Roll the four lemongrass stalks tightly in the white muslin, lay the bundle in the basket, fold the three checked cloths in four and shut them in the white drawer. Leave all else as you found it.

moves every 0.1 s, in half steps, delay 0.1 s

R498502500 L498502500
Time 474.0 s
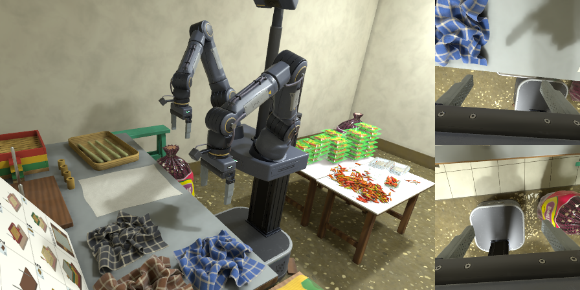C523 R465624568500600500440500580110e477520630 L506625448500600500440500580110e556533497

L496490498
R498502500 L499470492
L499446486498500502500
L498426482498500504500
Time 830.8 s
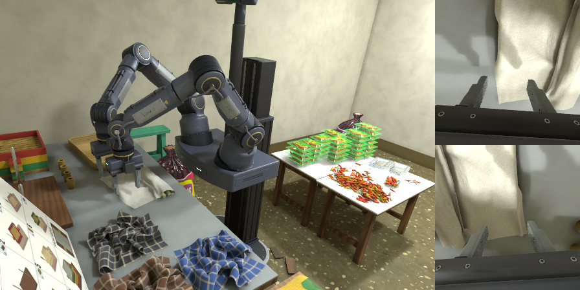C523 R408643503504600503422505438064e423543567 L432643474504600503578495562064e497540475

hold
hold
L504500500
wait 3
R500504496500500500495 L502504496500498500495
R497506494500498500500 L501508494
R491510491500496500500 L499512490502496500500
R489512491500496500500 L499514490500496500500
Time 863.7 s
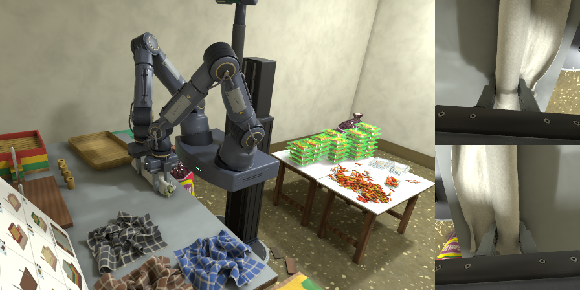C523 R435651521500600499422500437031e430533573 L457651493500600500578500563032e507531480

hold
hold
R502486498 L500488498
R500470498 L498470498
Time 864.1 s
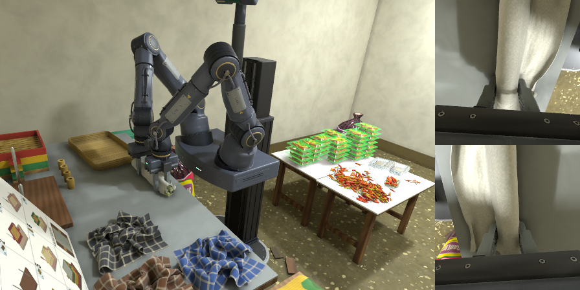C523 R435650521500600500422500437031e430533573 L457650493500600500578500563032e507531480

R494452499 L494452499
R488442501 L488440501
R480438504498500504500 L477438506498500504500
R473442510497500506500 L473442510495500506500
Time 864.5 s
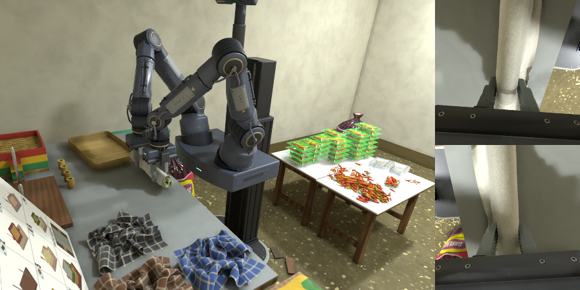C523 R432640521499600499422499437031e431530579 L455640493500600500578501563032e513528482

R464448517495500506500 L464450517495500506500
R458458520495500506500 L458458522495500506500
R455472526495498506500 L455470528495500506500
R453480530495498508500 L453480530495498508500
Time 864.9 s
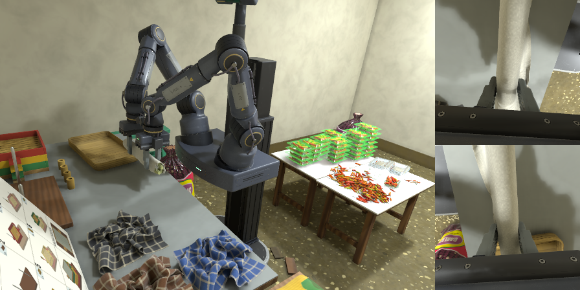C523 R424630524495600496422494437031e434526590 L447630497496600496577506563032e514525485

R451488532495498508500 L451488534495498508500
R447490533495498508500 L449492535495498508500
R447492535495498506500 L446492537495498508500
R444492537495498506500 L446490539495498508500
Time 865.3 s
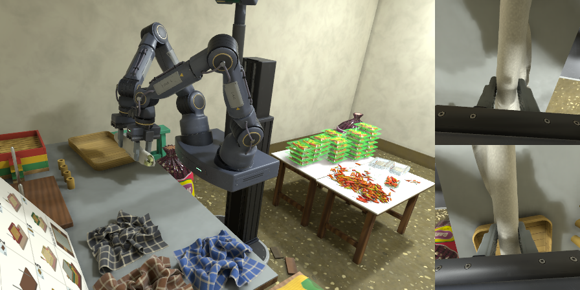C523 R413627531491599492424488436031e435524598 L436627504491599492576512564032e508526489

R444492537495498508500 L446490539495498508500
R446492537493498507500 L446492539495498508500
R446494537493498507500 L446494539495498508500
R446496537495498508500 L448496539495498508500
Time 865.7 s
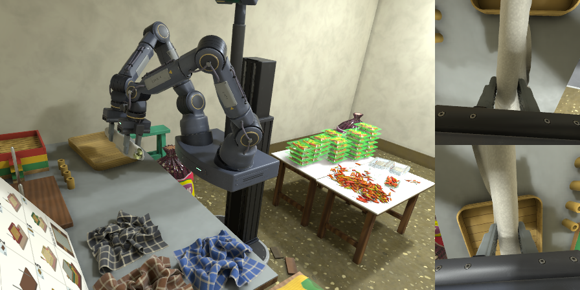C523 R400625539486598488425482436031e436523606 L424625512487598488575518564032e499527494

R446498539495498508500 L446498541493498509500
R448498539493498507500 L448500541493498509500
R448500539493498507500 L448502543493498509500
R448504537493498507500 L450502542495500510500
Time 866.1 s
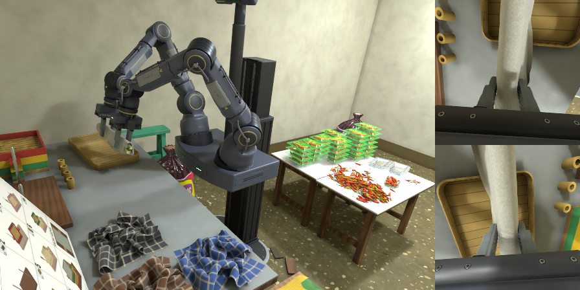C523 R388625547482597483427475436031e437523612 L412625520482597484573525564032e490530502

R448504539493498507500 L450504542495500510500
R448504539493498507500 L448504541493498509500
R448504539493498507500 L450504542493498507500
R448504539493498507500 L450504544493498507500
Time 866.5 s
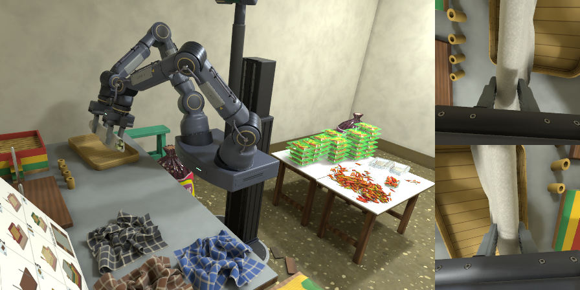C523 R377625556477595479429469436031e436524616 L401625529476595479570532564032e482534510

R448504539493498509500 L450504542493498509500
R450504540493500507500 L450504542493500509500
R452504538495500508500 L452502540495500508500
R455502536495498508500 L456504538495498508500
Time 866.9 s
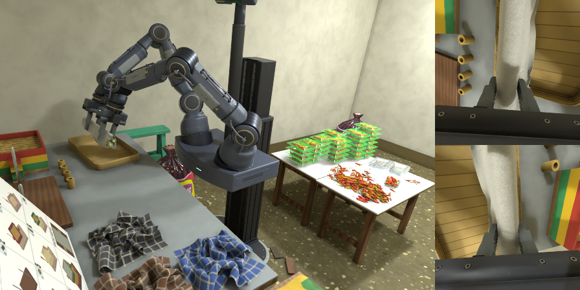C523 R365626564472592474432462438031e435526620 L389626538472592474568538562032e475540520

R465502527495498506500 L467502529
R478502518496500504500 L478502520497500506500
R491500507 L491500507
L502500502
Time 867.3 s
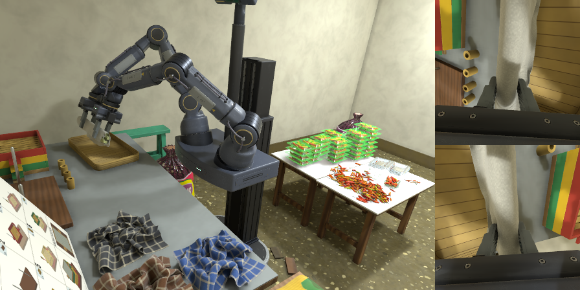C523 R358627570469591471433458439031e433527623 L382627543469591472566542562032e470546527

hold
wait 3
R504500498
hold
hold
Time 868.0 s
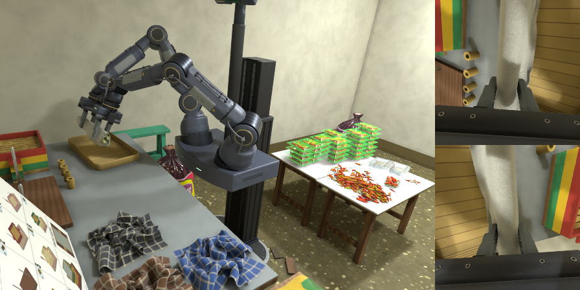C523 R358627570469591471433458438031e432528623 L382626543469591472566542562032e470546527

L504500500500500500500
hold
hold
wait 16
R502502498498500504500 L500502498496500504500
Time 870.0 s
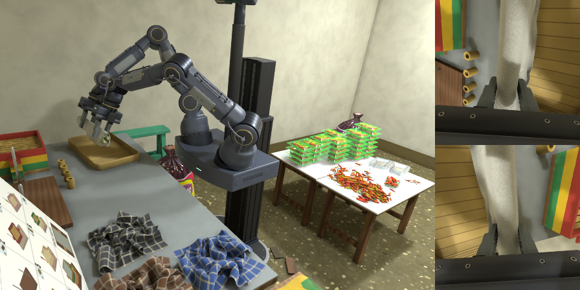C523 R358627570469591471433458439031e432528623 L382626543469591472566542562032e470546527

R498504496493500507500 L498506496493500507500
R497508494489500511500 L497510494491500511500
R495510491487500515500 L495510491489500515500
R495510491487500515500 L495510493484500517500
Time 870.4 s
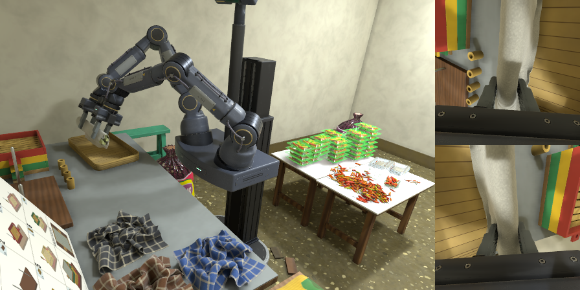C523 R357628569464587466436450441031e432528624 L381628542464587467564549560032e470546529

R495510491487498515500 L495508491484500517500
R495510491486500517500 L495510491486500517500
R495510489486500517500 L495510491486500517500
R495510491487500515500 L495510493485500515500
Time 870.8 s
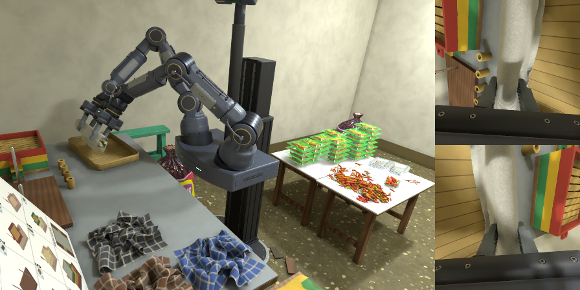C523 R355630567454578458443438447031e431530627 L379630541455579458557562554032e471545535

R497512494485500515500 L496510496485500515500e485528527
R500514496487500513500 L498514496487500515500
R504516498489498513500 L502518498489500513500
R508518503491498511500 L508518505491500511500
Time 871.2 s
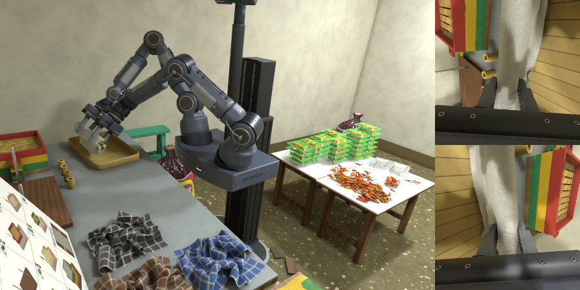C523 R354633566447569451449428453031e428534632 L378633539447569450550572547032e471547541

R511518507493500507500 L513516509493502509500
R517516512 L517516512
R521514514 L519516514
R521512514 L521514516
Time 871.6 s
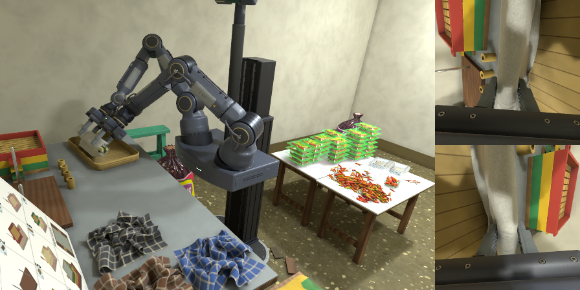C523 R356636568444564448453424456031e425538637 L380636541444564448547577544032e472548547

R521514516 L522514518
R523514516502500498500 L522514518502500498500
R523514516505500494500 L522514518505500494500
R523514516507500493500 L522514518509500493500
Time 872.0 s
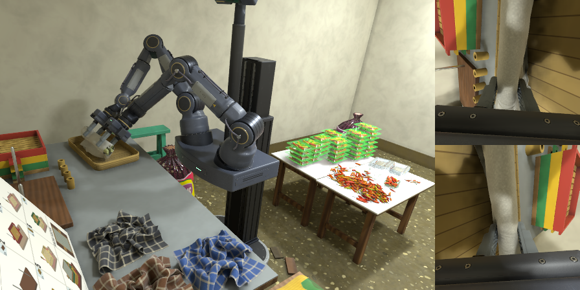C523 R360639571445566449452424455031e426539639 L384639545445565448548576545032e473549550

R522514518509500491500 L520514518509500491500
R521512516511498489500 L519514516511500489500
R517512512511498487500 L517512514513500487500
R515512509513500485500 L515512509513500487500
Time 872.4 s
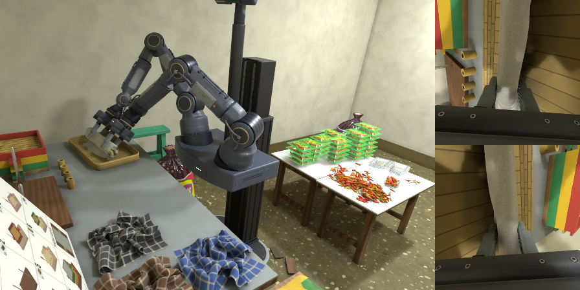C523 R363642575450572453447431450031e428537638 L387642548450573453553569550032e472548548

R513510507513500487500 L513510509513500487500
R512506505511500489500 L509508507511500491500
R508504505507500493500 L508504505507500495500
R506500503
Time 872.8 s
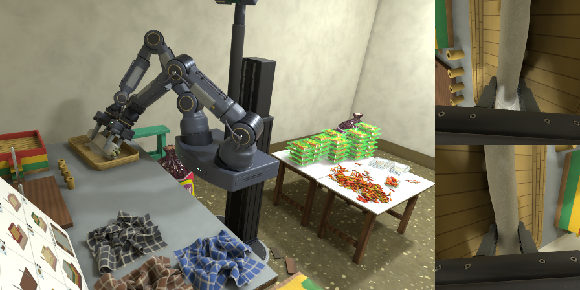C523 R365644576456580459441440445031e428534632 L389644550456580459558560555032e471548543

hold
hold
hold
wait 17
R504502500505500494500 L504502502505500494500
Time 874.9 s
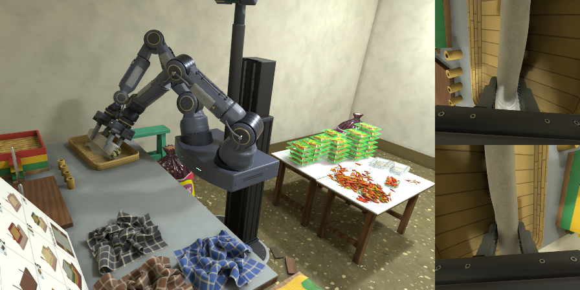C523 R365644576457581460441441445031e429533632 L390644550457581460559559555032e471548542

R506506501509500491500 L506504503511502491500
R508508501513500485500 L506508503515500485500
R510508503518500482500 L508508505518500482500
R510508505520498480500 L508508505520500480500
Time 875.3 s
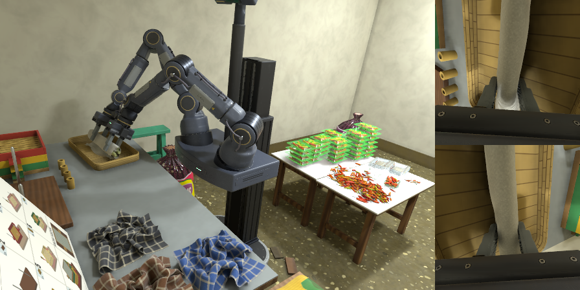C523 R366645577462585464437448442031e428532628 L390645551462585465562552558032e469548538

R510508503520498480500 L510508505520500482500
R510508505520500480500 L508508505518500482500
R508506505520500480500e467514461 L508508505518500480500
R508506503518500480500 L508508505520500480500
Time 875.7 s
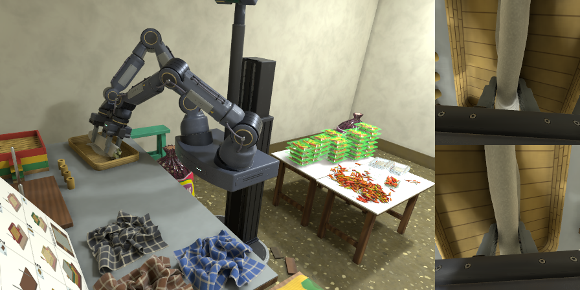C523 R367647578475594477431466436031e427531620 L391646552475594477568534564032e466551529

R508508503518500480500 L508510503520500480500
R508508503520500480500 L508508503520500480500
R508508501520500480500 L508508503520500482500
R508506501518500482500 L508508503518500482500
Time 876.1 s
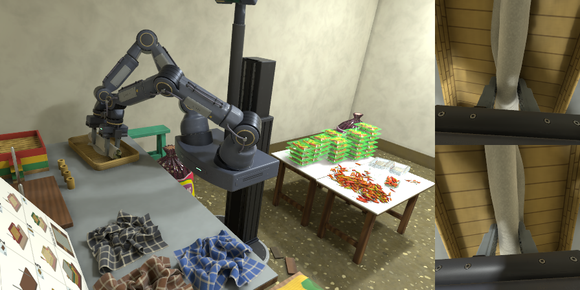C523 R367648579489599490428485433031e423533614 L392648552490599490572514568032e462557522

R506506503516500481500 L508508503516500483500
R506506503513500485500 L506506503513500487500
R506504501509500491500 L506504503509500491500
hold
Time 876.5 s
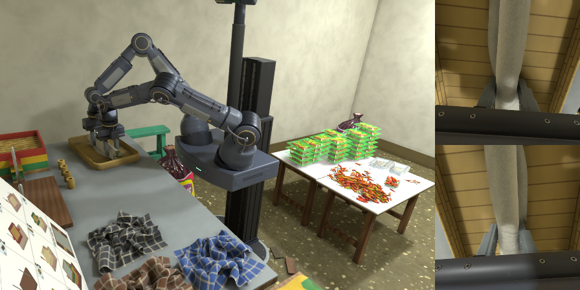C523 R368649579502600502427503432031e418536609 L392649553501600502573498568032e459562518

hold
hold
R502500496500500500519 L502502498500500500518
R499498494 L498498496
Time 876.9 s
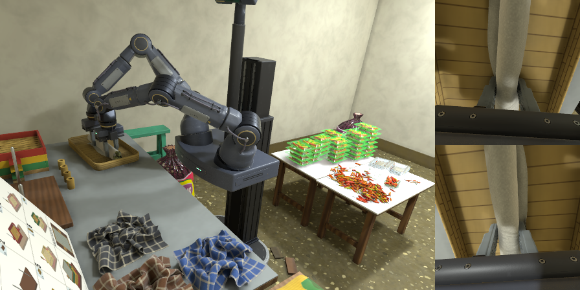C523 R368649579503600504427505432031e418536608 L392649553504600504573495568032e459564518

R497498494498500502500 L497498494500500502500
R497498494 L497498494498500504500
R498498496498500502500 L501500494
R498500496 L500500496
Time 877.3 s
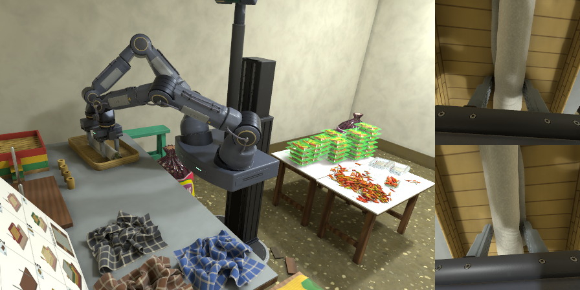C523 R367649578503600503427504432050e417536608 L391649552503600503573496568050e459564518

hold
hold
hold
hold
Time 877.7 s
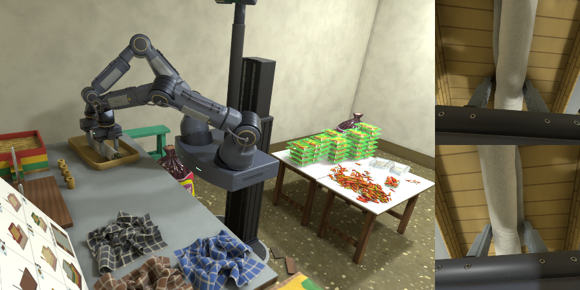C523 R366649578503600502427504432050e417537608 L391649552503600503573496568050e459564518

hold
L506500499
L506498499
R504498500
hold
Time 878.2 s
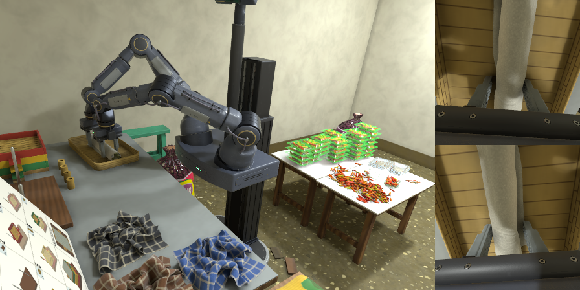C523 R366649578503600502427504432050e417537608 L391649551503600503573496568050e459564518

hold
hold
R502500498500500500522 L504500498500500500522
R500498496 L502500496
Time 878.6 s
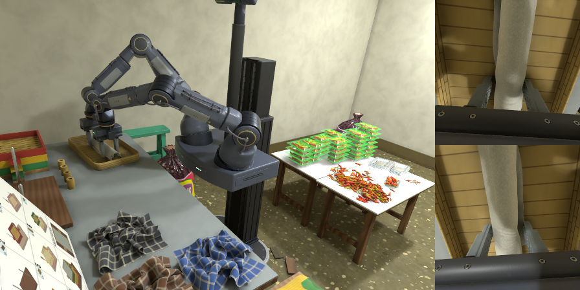C523 R366649578503600502427504432050e417537608 L391648551503600503573496568050e459564518

R500498496 L502498496
R500496498 L502498496500500502500
R502492498500500502500 L502492498
R502486498498500504500 L504486498498500504500
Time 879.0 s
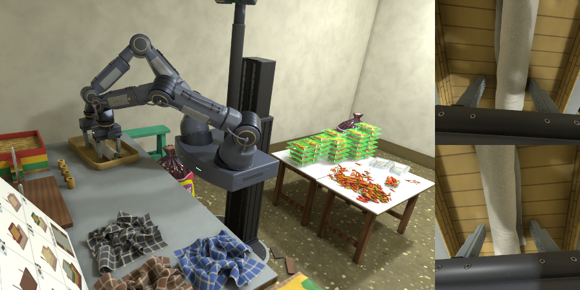C523 R366648577503600502427504432072e417537608 L390648551503600503573496568072e459564517

R504476500495500506500 L506476501496500504500
R504468500 L506468501496500504500
R504458500 L504458500
R502454498 L504454498
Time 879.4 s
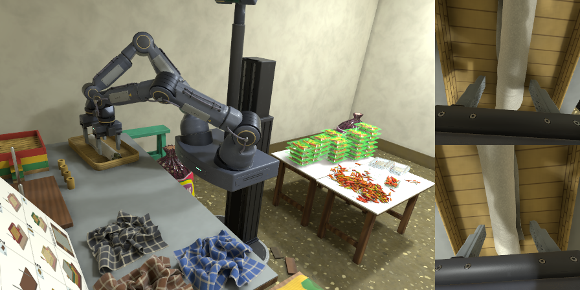C523 R366644577500600500427500432072e420534610 L390643551501600500573499568072e460561518

R504452498 L506452499
R506454497 L508454497
R511460493 L513460493
R515466489 L515468489
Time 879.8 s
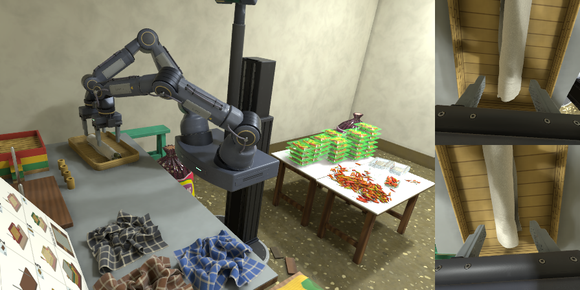C523 R366634577500600500427500432072e425531611 L391634551500600500573500568072e462556518

R513482491 L515482491
R506494497
hold
hold
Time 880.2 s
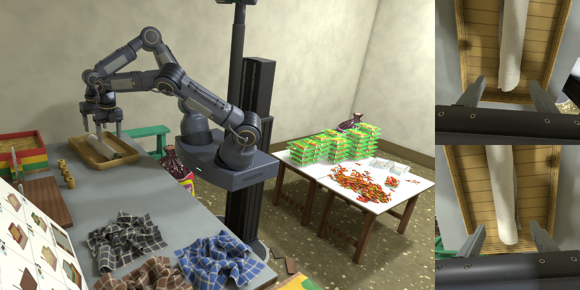C523 R368629575500600500427500432072e427529612 L392629549500600500573500568072e464553517

R512494483500500500473 L512496481500502502473
R522488462500502502500 L522488460
R532480441 L534480437500502500500
R535476429500504500500 L539478425500502500500e519488444
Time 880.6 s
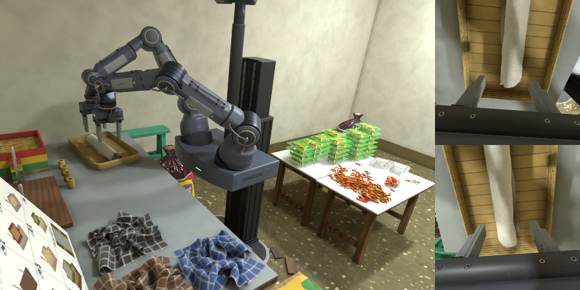C523 R369628572500600500427500432072e428528611 L394628545500600500573500568072e466551514

R537476421 L542478417500504500500
R538480417500504500500 L542480415
R536484419 L540484415500504500500
R534490417500502500500 L538490413
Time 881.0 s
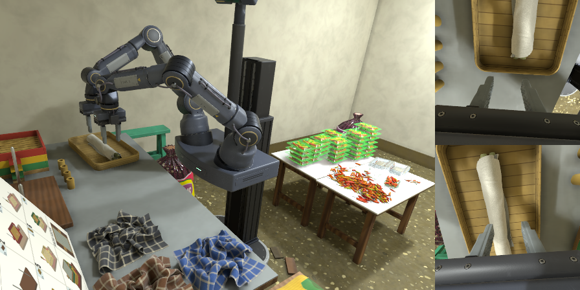C523 R376623556500600500425500434045e429527605 L401623529500600500575500566045e475544501

R532498419500502500500 L536498415500502500500
R530502416500504500500 L534502413500502498500
R530504414 L534504411500504500500
R528504414500502500500 L532504411
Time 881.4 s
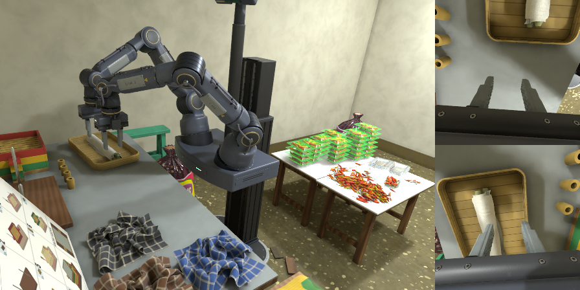C523 R382622539500600500424500435045e427529596 L408622511500600500576500565045e484540490

R530504414498502500500 L532506413500502500500
R530506412498504500500 L534506411
R530506412 L534506411500504500500
R528506414500502500500 L532506411
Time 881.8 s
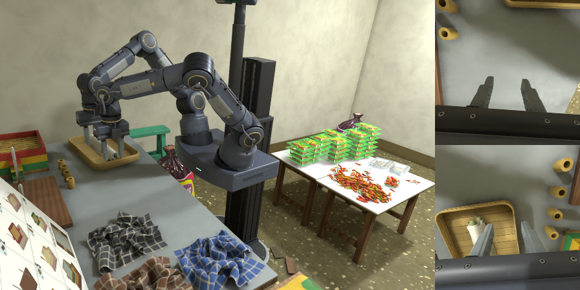C523 R388623521500600500422500437045e426532584 L415623492500600501577500563045e492539482

R528506414500502502500 L532508411498504500500
R528506414500504502500 L532508411
R528506418 L532506417500502500500
R527506424500502500500 L531504421500502500500
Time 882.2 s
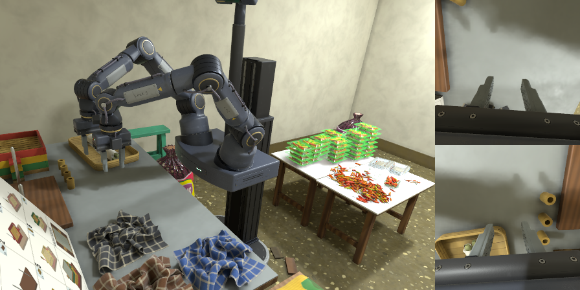C523 R393624503500600500421500439045e426538571 L421624474500600500579500561045e498540475

R521506442 L524504438
R513504463498502500500 L516504461
R508502483 L510504481
R505500494
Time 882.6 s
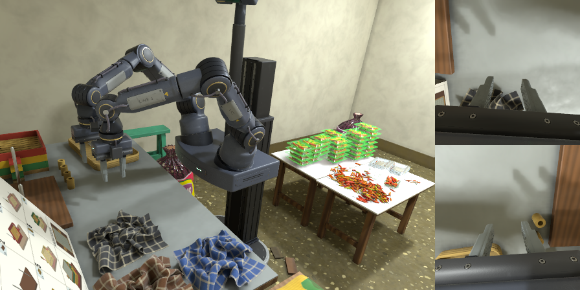C523 R397625490500600500420500440045e427543561 L425625461500600500580500561045e502541471

hold
hold
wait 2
B499503500
B497512500
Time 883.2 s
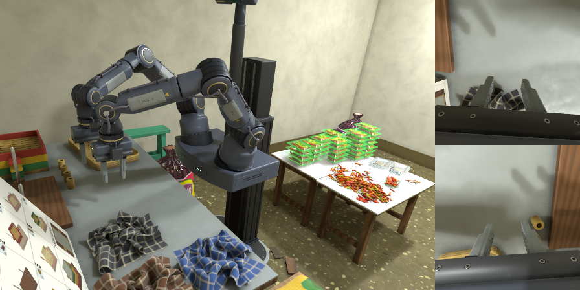C523 R397625489500600500420500440045e427544560 L426625460500600500580500561045e502541471

B493524500
B489538499
B486549499
B484558498
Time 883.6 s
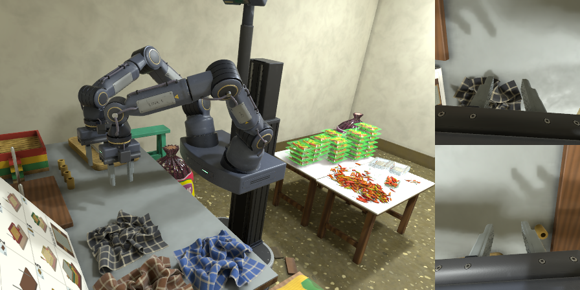C523 R406625484500600500420499439045e434544554 L435625455500600500579500561045e509541465

B482565496
B481565499
B482562501
L481506506500502498500 B485557500
